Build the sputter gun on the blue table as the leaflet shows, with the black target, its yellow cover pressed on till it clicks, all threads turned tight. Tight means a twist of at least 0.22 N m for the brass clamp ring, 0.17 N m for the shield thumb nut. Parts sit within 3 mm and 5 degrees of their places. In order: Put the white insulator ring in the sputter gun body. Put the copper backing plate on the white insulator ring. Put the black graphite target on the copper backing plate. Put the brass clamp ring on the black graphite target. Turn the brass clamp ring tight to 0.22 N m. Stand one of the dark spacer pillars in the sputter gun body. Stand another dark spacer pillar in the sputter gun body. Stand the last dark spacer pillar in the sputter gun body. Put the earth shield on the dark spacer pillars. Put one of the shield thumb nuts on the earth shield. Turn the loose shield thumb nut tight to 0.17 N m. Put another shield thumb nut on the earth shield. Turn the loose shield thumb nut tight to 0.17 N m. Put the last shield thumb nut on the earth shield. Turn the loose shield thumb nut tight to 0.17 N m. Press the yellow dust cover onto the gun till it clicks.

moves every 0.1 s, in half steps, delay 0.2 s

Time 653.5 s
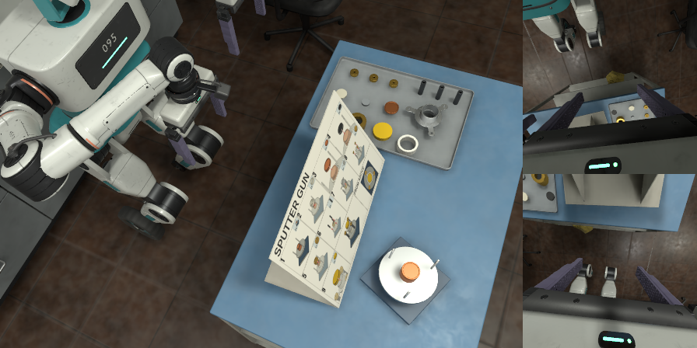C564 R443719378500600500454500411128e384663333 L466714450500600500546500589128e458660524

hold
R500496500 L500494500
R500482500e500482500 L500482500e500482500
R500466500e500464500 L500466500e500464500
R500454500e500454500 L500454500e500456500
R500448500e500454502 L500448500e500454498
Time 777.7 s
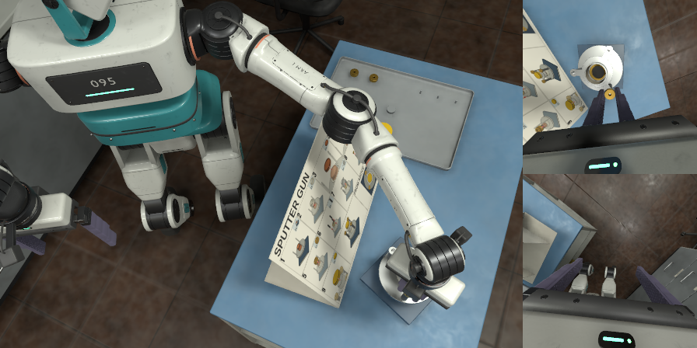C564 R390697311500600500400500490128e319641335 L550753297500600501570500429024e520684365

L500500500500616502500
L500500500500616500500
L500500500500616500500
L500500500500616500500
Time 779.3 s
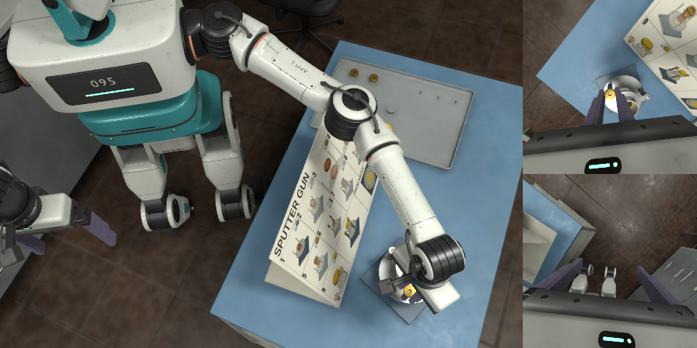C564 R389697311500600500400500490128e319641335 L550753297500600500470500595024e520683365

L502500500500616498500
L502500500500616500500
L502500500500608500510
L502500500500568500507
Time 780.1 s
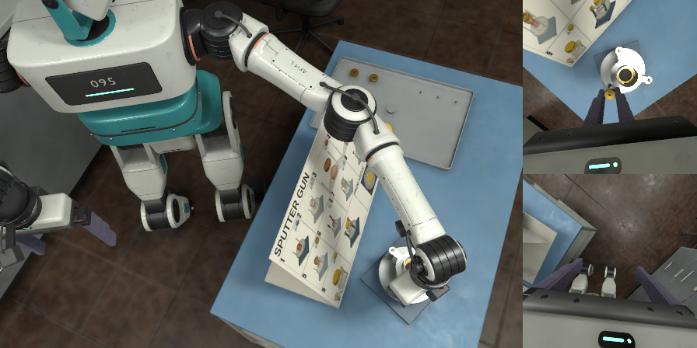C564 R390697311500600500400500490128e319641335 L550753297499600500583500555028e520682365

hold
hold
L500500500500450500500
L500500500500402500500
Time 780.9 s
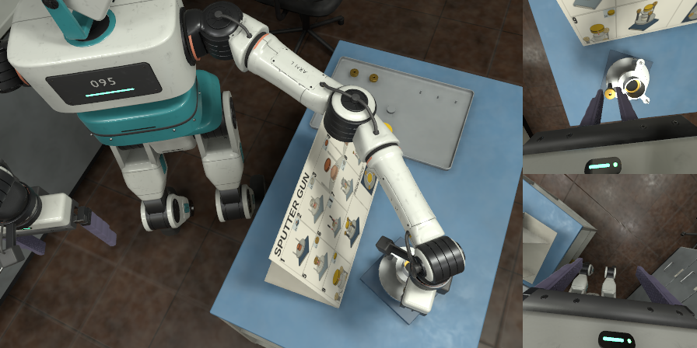C564 R390697311500600500400500490128e319641335 L550753297500600500519500598031e520683365

L500500498498384500500
L500500500500384500500
L500500500500384500500
L500500500500382500500
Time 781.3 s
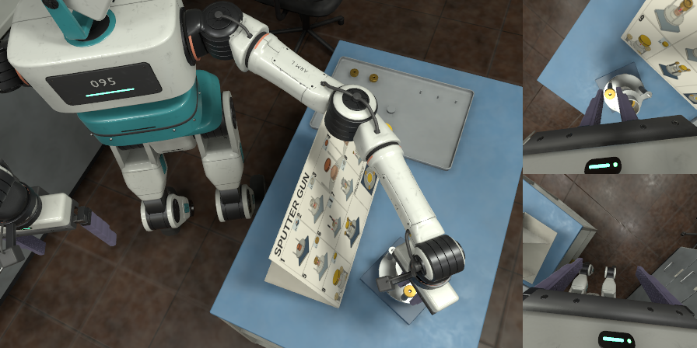C564 R390697311500600500400500490128e319641335 L550753297500600500437500578031e520683365

L500500500500382500500
L500500500500384500500
L500500500500384500500
L500500500498384500500
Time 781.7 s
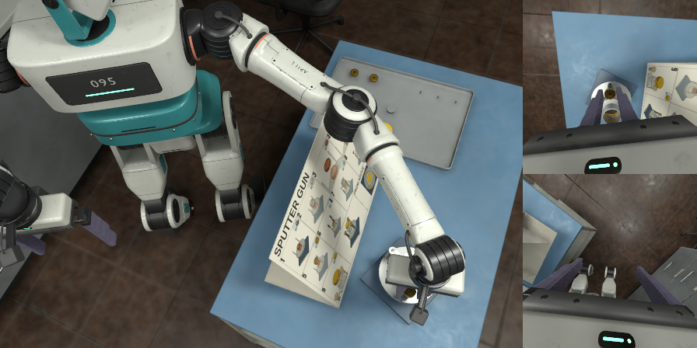C564 R390697311500600500400500490128e319641335 L550753297500600500400500501031e520683365

L500500500500384500500
L502500500500384500500
L500500498500384500500
L500500500500384500500
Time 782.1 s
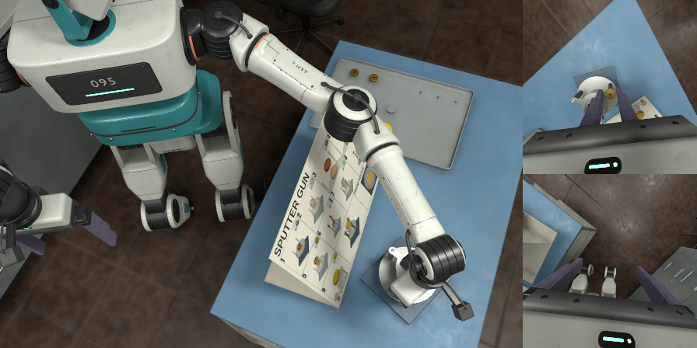C564 R390697311500600500400500490128e319641335 L550753297500600500435500424031e520683365

L500500500500384500500
L500500500500384500500
L500500500500382500500
L500500502500382500500
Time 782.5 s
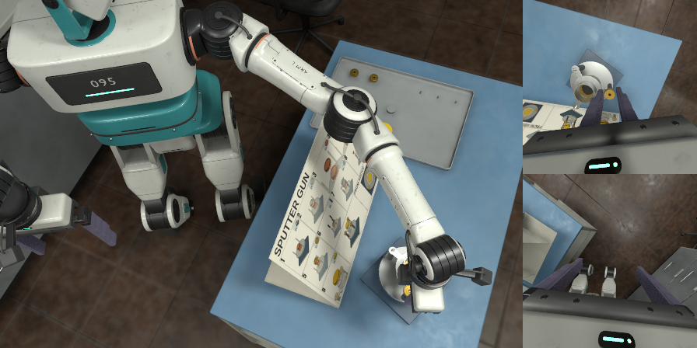C564 R390697311500600500400500490128e319641335 L550753296500600500517500401031e520684365

L500500502500384500500
L500500500500392500482
L498500498500432502500
hold
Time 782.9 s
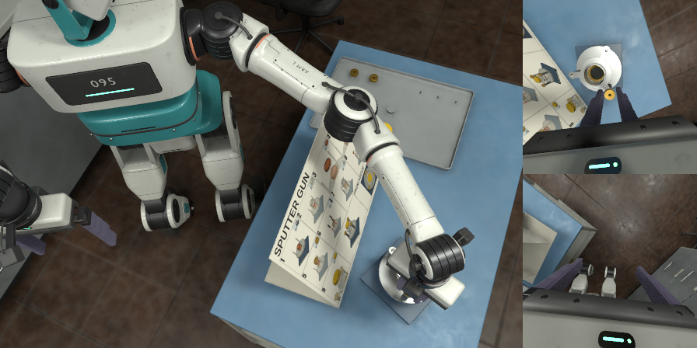C564 R390697311500600500400500490128e319641335 L550753297500600500586499448031e520684366

hold
L500500500502500500500
hold
L502500500500508500500
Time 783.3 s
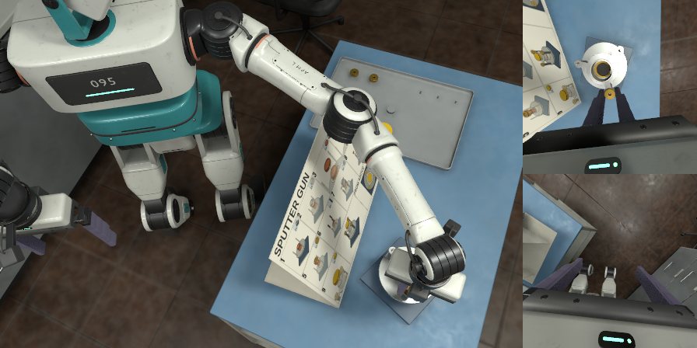C564 R390697311500600500400500490128e319641335 L550753296500600500590500457024e520684365

L502500500500548500500
L502500500500592500500
L502500500498614500500
L502500500498616500500
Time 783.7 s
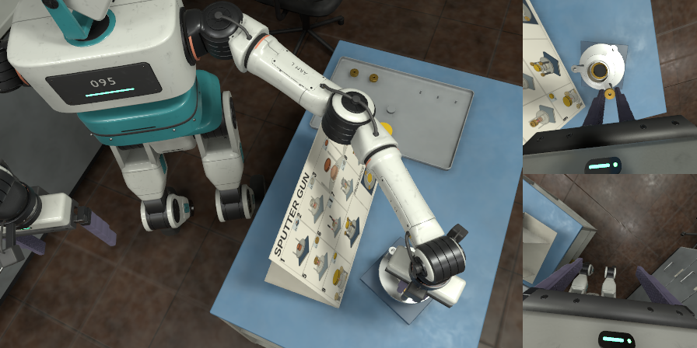C564 R390697311500600500400500490128e319641335 L550753297500600501577501437024e519684365

L502500500500616498500
L502500500500616498500
L502500500500618500500
L502500500498616500500
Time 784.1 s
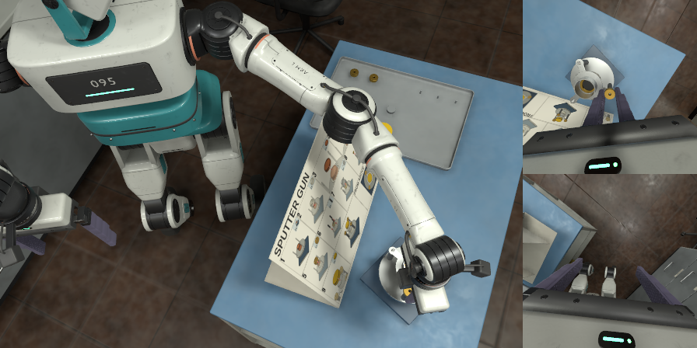C564 R390697311500600500400500490128e319641335 L550753297500600500490500400024e520684365

L502500500498616500500
L502500500500616500500
L502500500500616500500
L502500500500616500500
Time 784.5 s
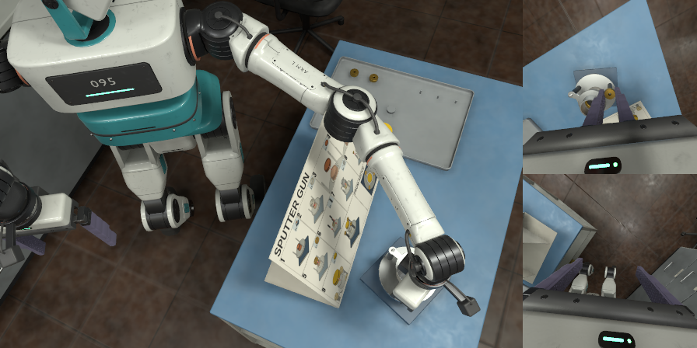C564 R390697311500600500400500490128e319641335 L550753297500600500417500444024e520683365

L502500500500618500500
L500500500498618500500
L500500500498616500500
L500500500500616500500
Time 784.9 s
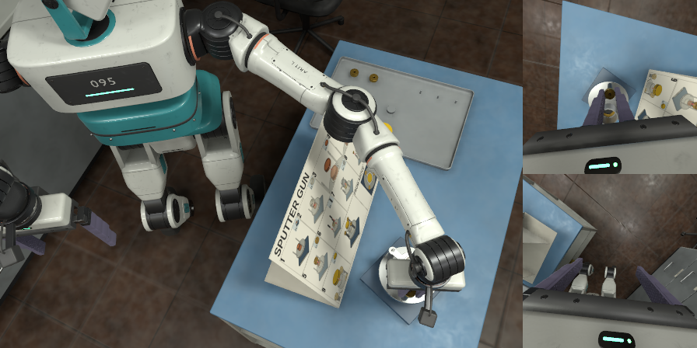C564 R390697311500600500400500490128e319641335 L550753297500600500404500528024e520683366

L500500500500616500500
L500500500500616500500
L500500500500616500500
L500500500500618498500
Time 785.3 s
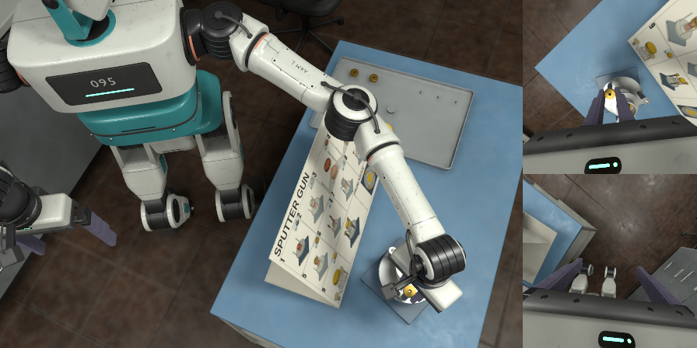C564 R390697311500600500400500490128e319641335 L550753297499600500450500586024e521683366

L500500500500618498500
L500500500500616500500
L500500500500616500500
L500500500500608500510
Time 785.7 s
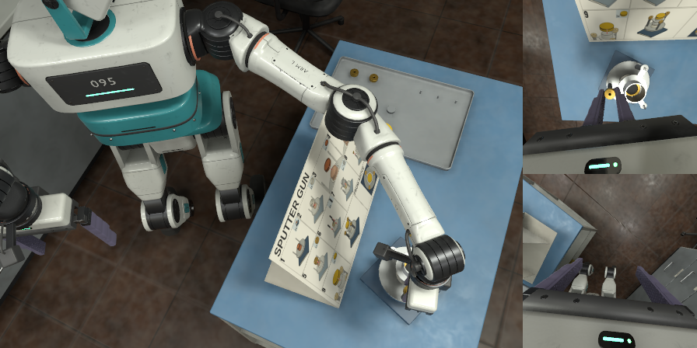C564 R390697311500600500400500490128e319641335 L550753297500600500544500590024e520683366

L500500500500568500507
L500500500500524500500
L500500500500504500500
L500500500500492500500
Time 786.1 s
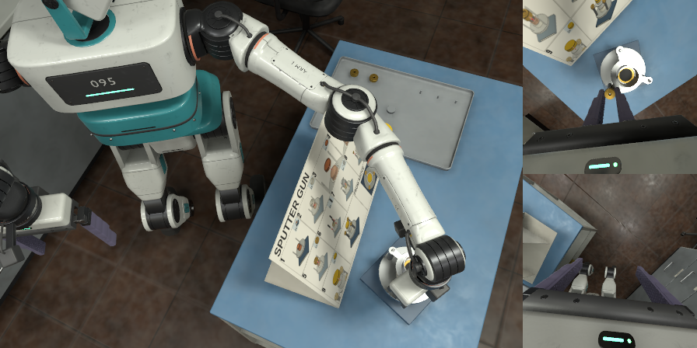C564 R390697311500600500400500490128e319641335 L550754297500600500583500555034e520682365

L500500500500450500500
L500500500500408500500
L500500500500388500500
L500500500500384500500
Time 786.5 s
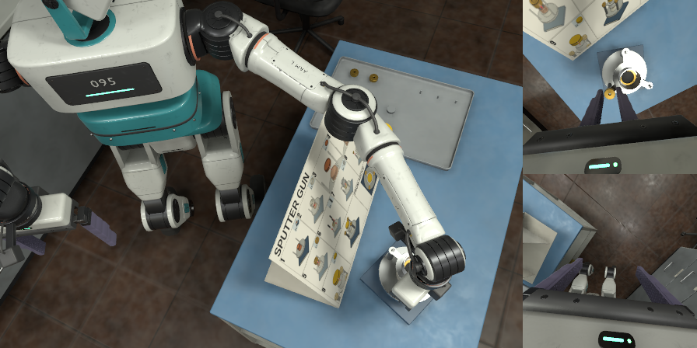C564 R390697311500600500400500490128e319641335 L550753297500600500559500581031e520682365

L500500500500384500500
L500500500500384500500
L500500500500382500500
L500500500500382500500
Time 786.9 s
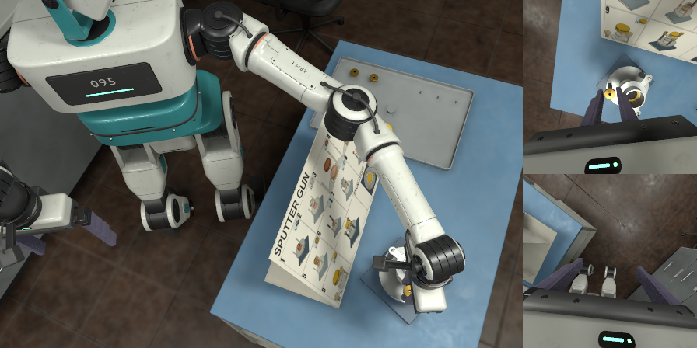C564 R390697311500600500400500490128e319641335 L550753297500600500476500597031e520683365

L500500500500384500500
L500500500500384500500
L500500500498384500500
L500500500498384500500
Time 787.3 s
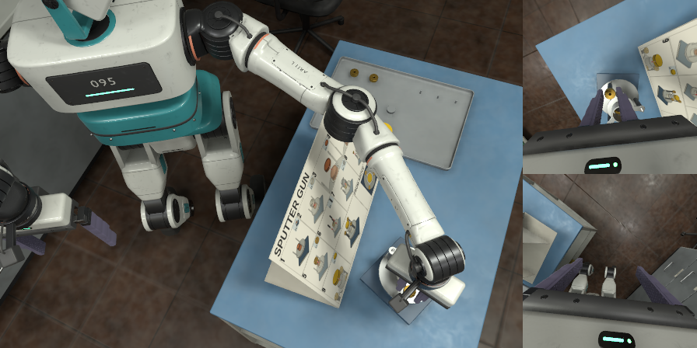C564 R390697311500600500400500490128e319641335 L550753297500600500410500543031e520683365

L500500500500384500500
L500500500500384500500
L500500498500384500500
L502500500500384500500
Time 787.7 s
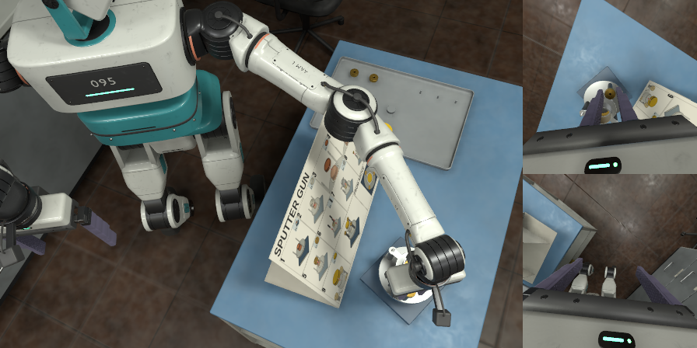C564 R390697311500600500400500490128e319641335 L550754297500600500405500469031e520683366

L500500500500384500500
L500500500500382500500
L500500500500382500500
L500500500500384500500
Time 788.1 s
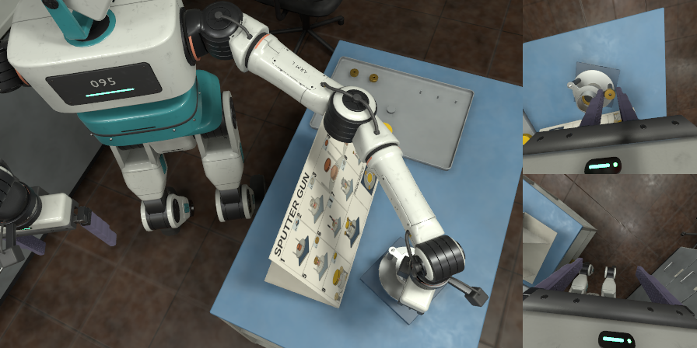C564 R390697311500600500400500490128e319641335 L550753297500600500474500403031e520684365

L500500500500384500500
L500500500500384500500
L498500500500384500500
L498500500500392500482
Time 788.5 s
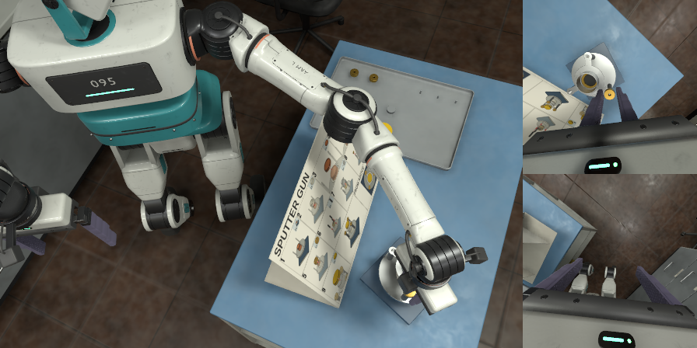C564 R390697311500600500400500490128e319641335 L550753297500600500557500418031e520684365

L500500502500432500500
L500500500500476500500
hold
hold
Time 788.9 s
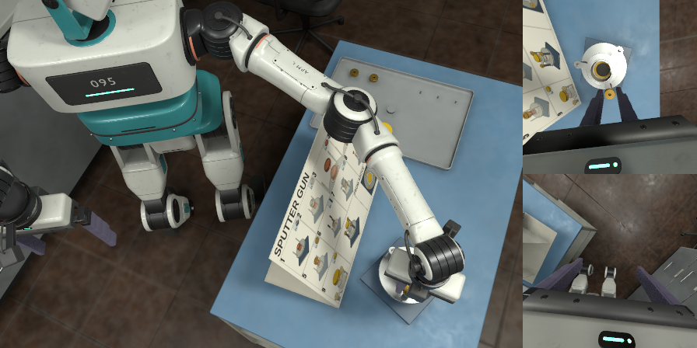C564 R390697311500600500400500490128e319641335 L550753297501600500591499458024e520685366

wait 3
L500500500500548502500
L500500500500598500500
L500500500500616500500
L500500500500616500500
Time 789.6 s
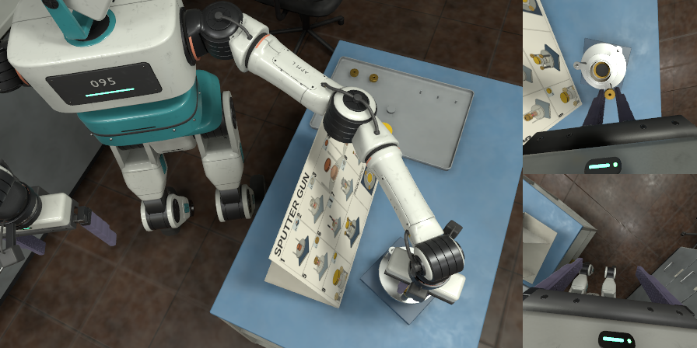C564 R390697311500600500400500490128e319641335 L550753297500600500584500445024e520684365

L500500500500616500500
L500500500500616500500
L500500500500616500500
L500500500500616500500
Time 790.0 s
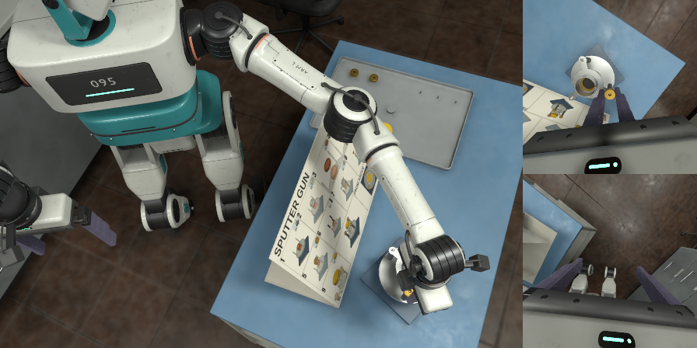C564 R390697311500600500400500490128e319641335 L550754297500600500501500400024e520684365

L500500500500616500500
L500500500500616500500
L500500500500618500500
L500500500500618500500
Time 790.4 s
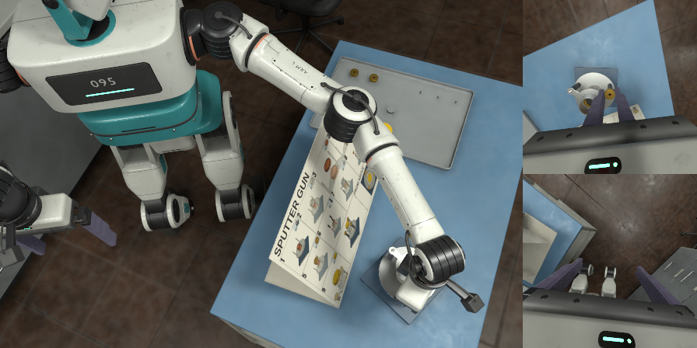C564 R390697311500600500400500490128e319641335 L550754297500600500424500435024e520683365

L500500500500616500500
L500500500500616500500
L500500500500616500500
L500500500500616500500
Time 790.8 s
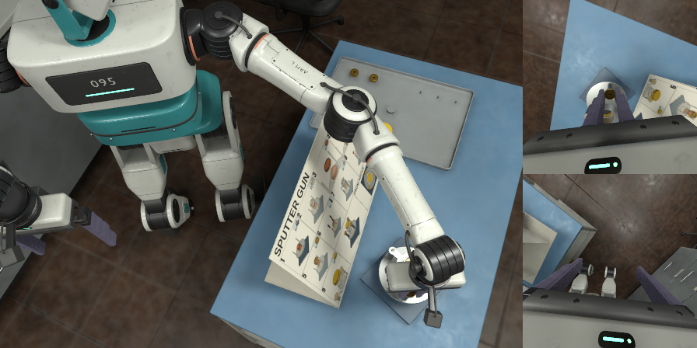C564 R390697311500600500400500490128e319641335 L550754296500600500401500517024e520683365

L502500500500616500500
L502500500500616500500
L502500500500616500500
L502500500500618500500
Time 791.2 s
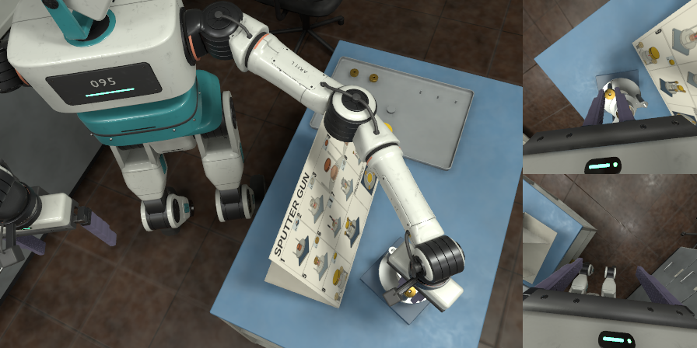C564 R390697311500600500400500490128e319641335 L550754297500600500450500586024e520683365

L502500500500618500500
L502500500500616500500
L502500500500616500500
L502500500500608500510
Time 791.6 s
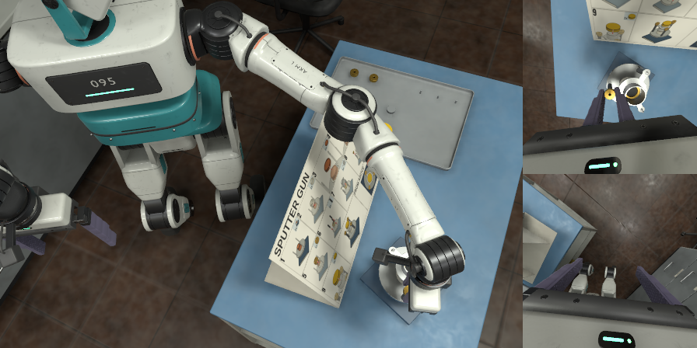C564 R390697311500600500400500490128e319641335 L550754297500600500535500594024e520683365

L502500500500568500507
hold
L500500500500504500500
L498500500500492500500
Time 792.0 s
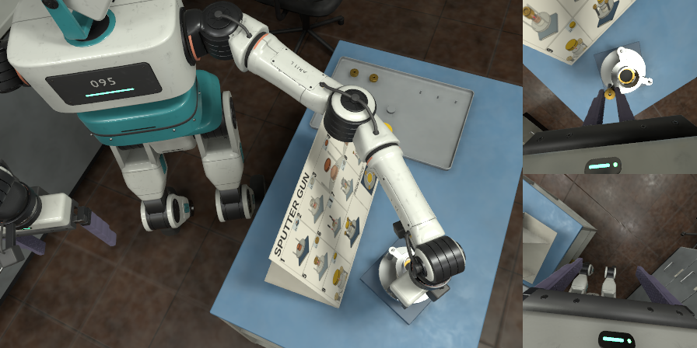C564 R390697311500600500400500490128e319641335 L550754297500600500583500556034e520682365

L500500500500450500500
L500500500500408500500
L500500500500388500500
L500500500500384500500
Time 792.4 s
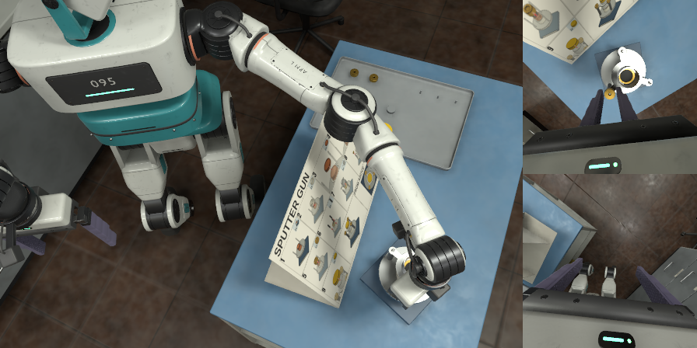C564 R390697311500600500400500490128e319641335 L550754297500600500567500574031e520682365

L500500500500384500500
L500500500500384500500
L500500500500382500500
L500500500500382500500
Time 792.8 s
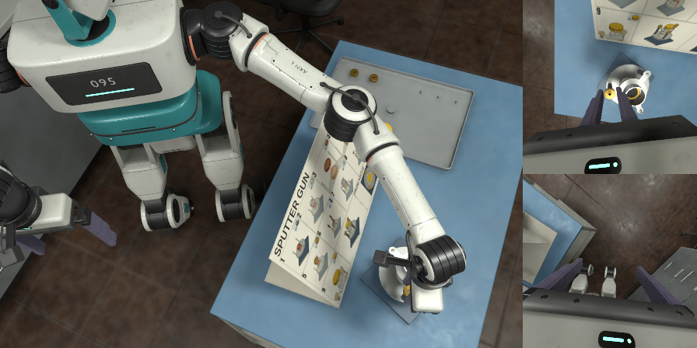C564 R390697311500600500400500490128e319641335 L550754297500600500487500599031e520683365

L500500500500384500500
L500500500500384500500
L500500500500384500500
L500500500500384500500
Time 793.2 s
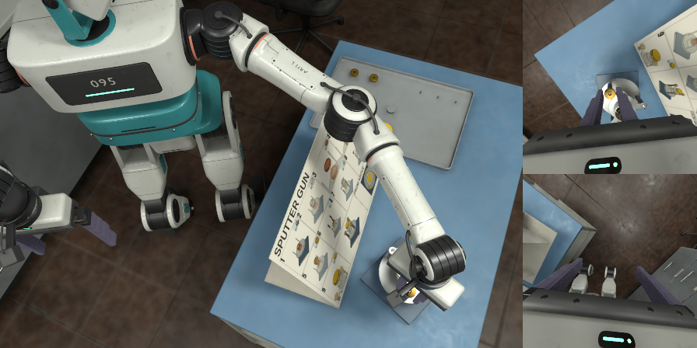C564 R390697311500600500400500490128e319641335 L550754297500600500421500562031e520683365

L500500500500384500500
L500500500500384500500
L500500500500384500500
L500500500500384500500
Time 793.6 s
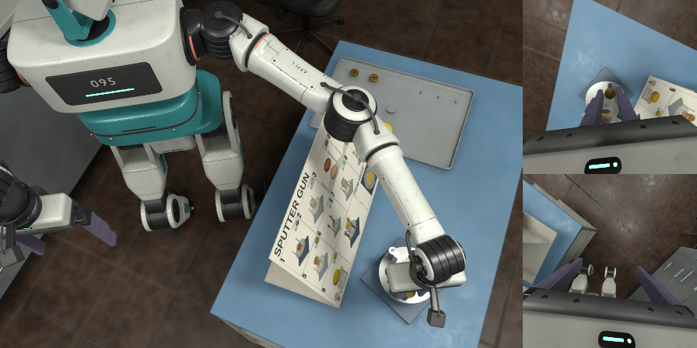C564 R390697311500600500400500490128e319641335 L550754297500600500402500479031e520683365

L500500500500382500500
L500500500500382500500
L500500500500384500500
L500500500502384500500
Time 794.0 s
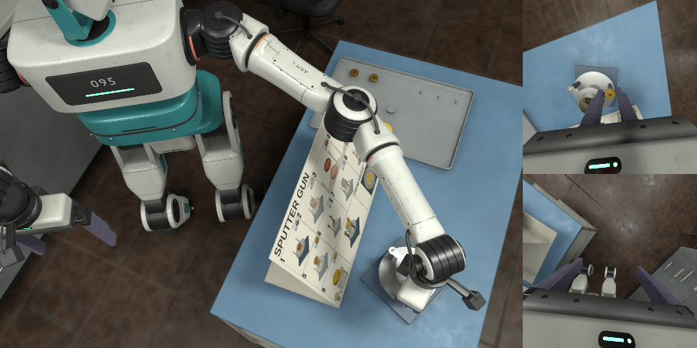C564 R390697311500600500400500490128e319641335 L550753297500600500464500407031e520684366

L500500500502384500500
L500500498500392500482
L500502500500432500500
L500500500500476500500
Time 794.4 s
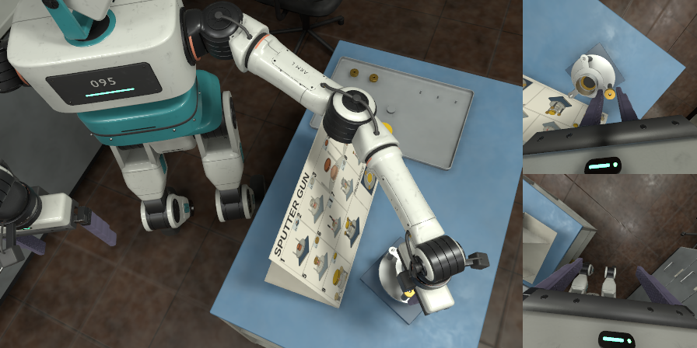C564 R390697311500600500400500490128e319641335 L550753296500600500547500412031e520684365

L500500500
hold
hold
L500500500500508500500
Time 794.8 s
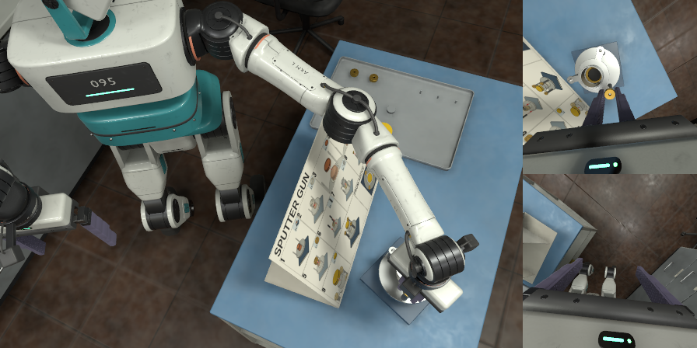C564 R390697311500600500400500490128e319641335 L550754297500600500564500423024e520684365

L500500500500548500500
L500500500500592500500
L500500500500612500500
L500500500500616500500
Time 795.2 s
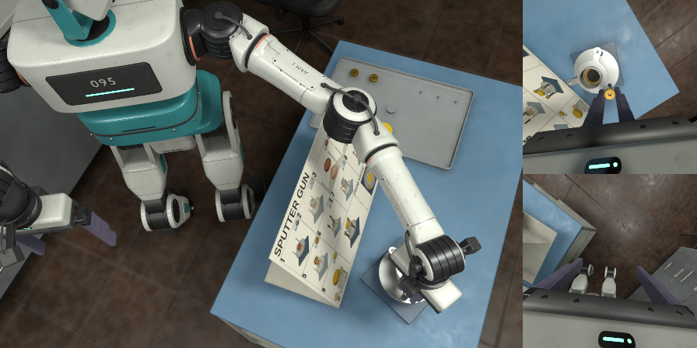C564 R390697311500600500400500490128e319641335 L550754297500600500543500410024e520684365

L500500500500616500500
L500500500500616500500
L500500500500618500500
L500500500500618500500
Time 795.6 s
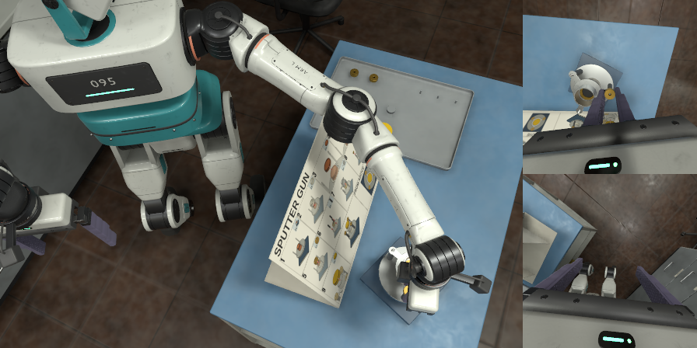C564 R390697311500600500400500490128e319641335 L550754297500600500459500409024e520684365

L500500500500616500500
L500500500500616500500
L500500500500616500500
L500500500500616500500
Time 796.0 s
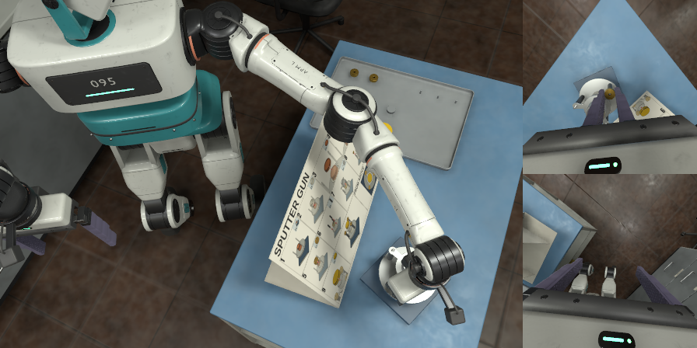C564 R390697311500600500400500490128e319641335 L550754297500600500404500473024e520683365

L500500500500616500500
L500500500500618500500
L500500500500618500500
L500500500500616500500
